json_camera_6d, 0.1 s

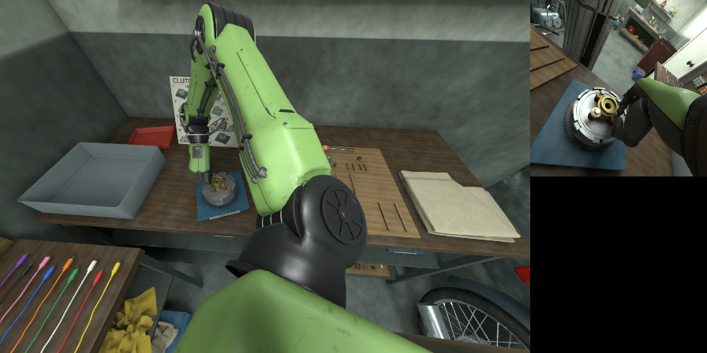R -202 8 648, 0 62 78, 2 78 -62, 0, tips 18 35 106, 19 56 108, 7 44 69, -10 40 61. Base. Head -66 52. Camera 611, 0 -61 -79
{"arm": {"position": [-0.202, 0.008, 0.648], "rotation": [1.000, -0.015, 0.014, 0.020, 0.782, -0.623], "gripper": 0.000, "thumb": [0.018, 0.035, 0.106], "index": [0.019, 0.056, 0.108], "middle": [0.007, 0.044, 0.069], "ring": [-0.010, 0.040, 0.061]}, "base": [0.000, 0.000, 0.000], "head": [-1.153, 0.909]}

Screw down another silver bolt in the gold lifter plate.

{"arm": {"position": [-0.202, 0.007, 0.649], "rotation": [0.994, 0.090, -0.067, -0.112, 0.788, -0.606], "gripper": 0.000, "thumb": [0.018, 0.039, 0.105], "index": [0.020, 0.051, 0.106], "middle": [0.007, 0.044, 0.066], "ring": [-0.010, 0.041, 0.058]}, "base": [0.000, 0.000, 0.000], "head": [-1.152, 0.909]}
